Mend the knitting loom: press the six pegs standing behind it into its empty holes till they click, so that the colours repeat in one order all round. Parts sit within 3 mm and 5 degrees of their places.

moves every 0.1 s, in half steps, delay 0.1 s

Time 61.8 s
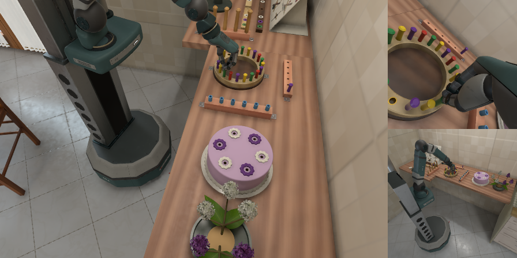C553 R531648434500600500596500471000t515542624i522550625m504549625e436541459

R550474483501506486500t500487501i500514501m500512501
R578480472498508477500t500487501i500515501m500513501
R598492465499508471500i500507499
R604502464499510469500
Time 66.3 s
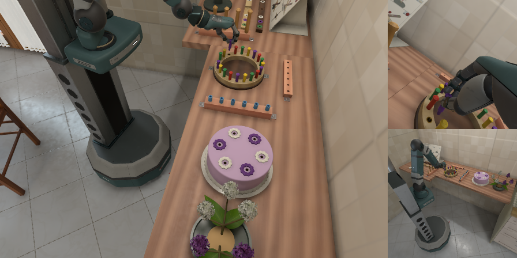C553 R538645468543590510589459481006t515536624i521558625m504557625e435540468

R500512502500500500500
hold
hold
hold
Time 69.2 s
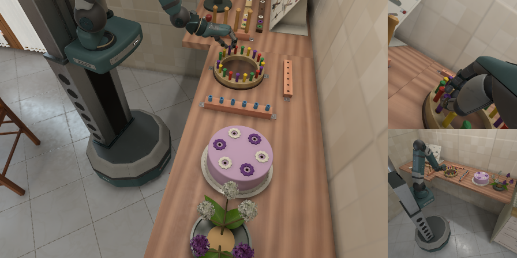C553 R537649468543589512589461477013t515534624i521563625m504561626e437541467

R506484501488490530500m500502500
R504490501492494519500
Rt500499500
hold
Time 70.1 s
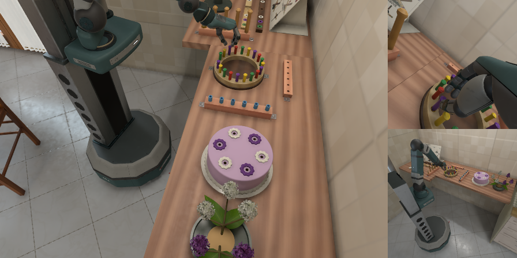C553 R537647468524597507596477486011t515534624i521560626m504559626e435540468

R506500503492490523500t500504500i500494500m500494500
R506500503491490525500t500504500i500494500m500494500
R506500503491490525500t500505500i500495500
R506500501494490519500t500505500m500497499
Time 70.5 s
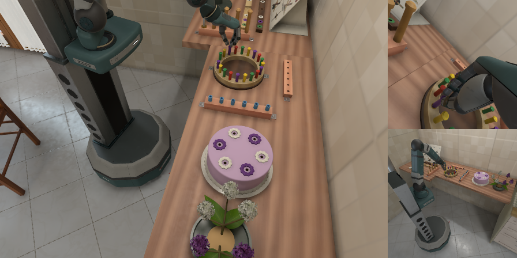C553 R538647469508600502599492493000t515539624i521553626m504552626e437541468

R504502501496494511500t500502499i500496499
R502508500499498506500t500506498i500495498m501498499
R500516500t501509497i499492497m501497499
R502522500t501505499i500496499m500499500
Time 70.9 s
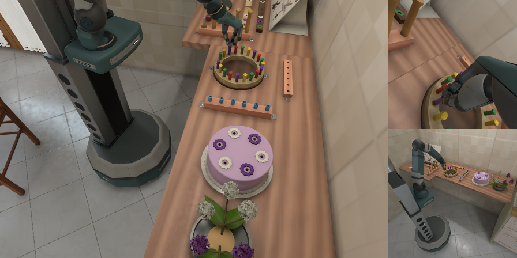C553 R538648469500600500600500497000t515541624i521551626m504550625e439542468

R500528500t501504499i500497499
R500530500t501506498i500494498m500499500
R502528500t500507497i499493497m500498500
R500522500t501508497i499493497
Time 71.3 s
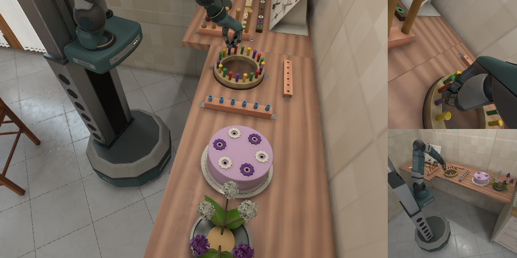C553 R539650469501600500600499497000t515541624i522550626m504547624e441543468

R500518500t501510497i499492497
R498504502
R498492502t501512496i498491496m500498499
R500490502t501512496i498490496
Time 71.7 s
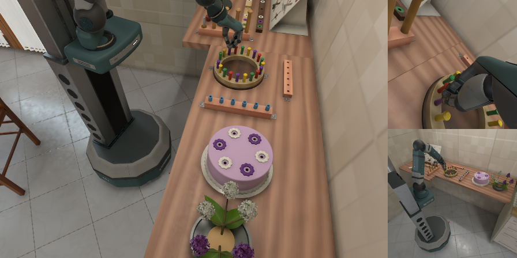C553 R539650469500600500600500497000t515542624i522550626m504547624e441543468

Rt501508497i499495497m500501499
Rt502510496i499494497m501500499
Rt502512496i498492497m501499499
R500498500t502512495i498491496
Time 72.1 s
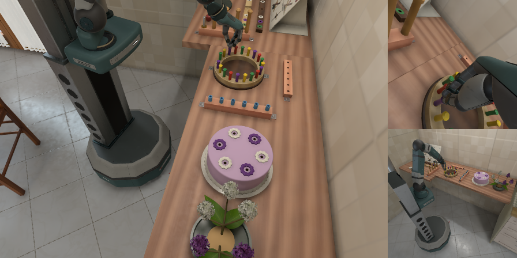C553 R539649469500600500600500497000t515543624i522551625m504549624e440542468

R500486500t501504498i499497498m500503500
R496470497t501490500i501513501m500510501
R479450494495496503500t501480501i501519500m500521501
R457440490492490509500t500480502i500516501
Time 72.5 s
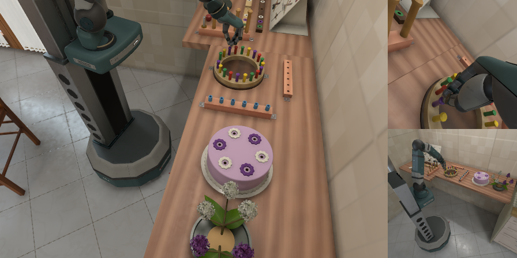C553 R539646469500600500600500497000t515542623i521554625m504552624e438541468

R433456488487484514500i500511499m500513500
R415482485484478519500t500494500
R406500481484474521500
R402506480484474523500i500501500
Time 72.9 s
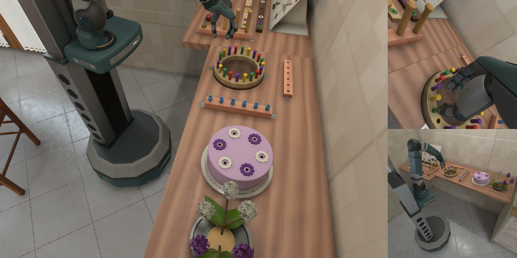C553 R523637466490599490599511510034t515522625i521572625m504571625e423536468

R402508478485474524500
R400510478487474524500
R400510478487472524500
R396510477489472524500
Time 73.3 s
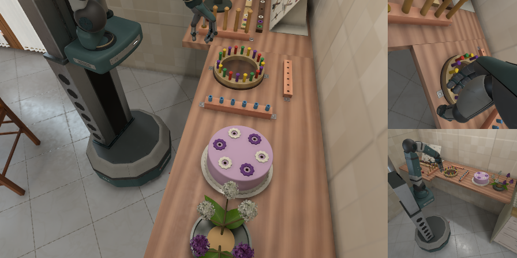C553 R502639461478595476592528526035t515522624i521572625m504572625e411534468

R398510477491472525500
R400510478494474523500
R414508480494478521500
R432506483497484518500
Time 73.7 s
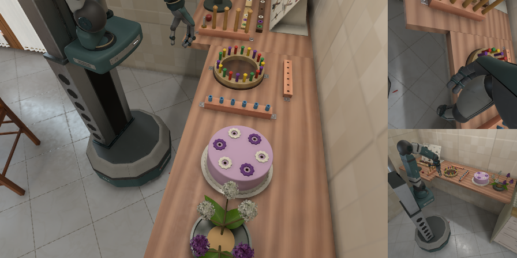C553 R483640457470589466582542539035t515522624i521572625m504572625e403534469

R455504488498490512500
R473502491499494508500
R487502496
hold
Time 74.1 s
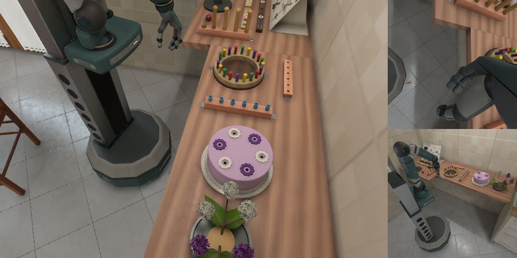C553 R472641454465586462574550546035t515522624i521572625m504572625e397534470

R500500498500500500500
hold
R500500500
B494500500
B483500500
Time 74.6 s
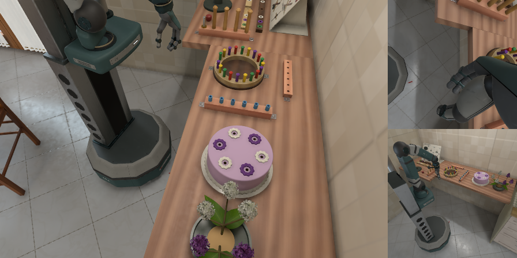C553 R472641454465586462574550546035t515522624i521572625m504572625e397534470

B469500500
B458500500
B449500500
B441500500
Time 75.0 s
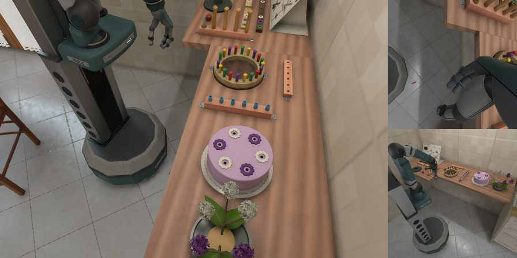C553 R462641459465586462574550546035t515522624i521572625m504572625e387534475

B435500500
B433500500
B433500500
B435500500
